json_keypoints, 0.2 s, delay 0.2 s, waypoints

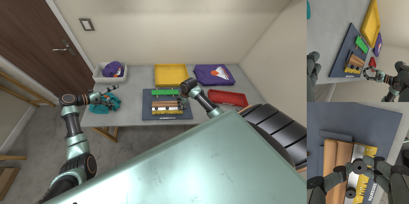R 384 -374 881, 0 0 -100, -99 17 0, 14, tips 0 -16 143, 12 15 146, -12 16 146. L 578 38 1008, 17 -85 -50, 10 -49 86, 126, tips 0 75 145, 12 -74 147, -12 -74 147. Base. Camera 117 -30 1554, 48 -23 -85, -42 -91 0
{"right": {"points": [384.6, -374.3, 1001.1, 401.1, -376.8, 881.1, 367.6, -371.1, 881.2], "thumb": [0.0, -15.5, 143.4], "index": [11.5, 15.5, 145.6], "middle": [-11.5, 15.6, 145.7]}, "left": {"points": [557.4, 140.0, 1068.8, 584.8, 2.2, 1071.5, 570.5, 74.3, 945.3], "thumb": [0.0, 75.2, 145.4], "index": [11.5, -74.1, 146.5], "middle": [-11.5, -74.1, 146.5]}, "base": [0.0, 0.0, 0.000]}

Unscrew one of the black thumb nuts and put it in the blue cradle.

{"right": {"points": [347.4, -399.6, 1003.0, 353.4, -407.3, 882.9, 341.0, -391.1, 883.0], "thumb": [0.0, 13.0, 126.9], "index": [11.5, -8.7, 134.5], "middle": [-11.5, -8.6, 134.6]}, "left": {"points": [557.1, 140.0, 1069.0, 584.5, 2.2, 1071.6, 570.2, 74.4, 945.4]}, "base": [-0.5, -0.4, 0.000]}
